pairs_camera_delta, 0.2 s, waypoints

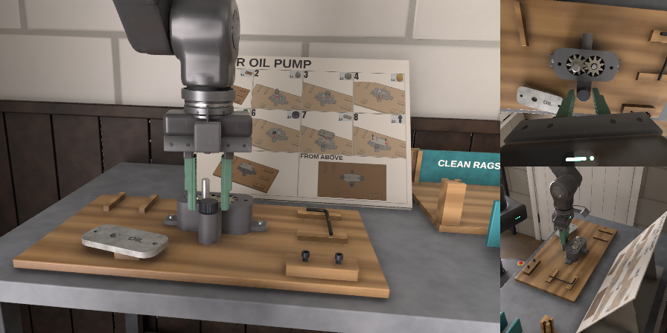R -57 46 566, -3 96 26, 100 1 6, 33. Camera 272, 3 -96 -27

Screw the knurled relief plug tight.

position x=+0 y=+0 z=+0 rotation rx=+1.4 ry=-39.5 rz=-10.9
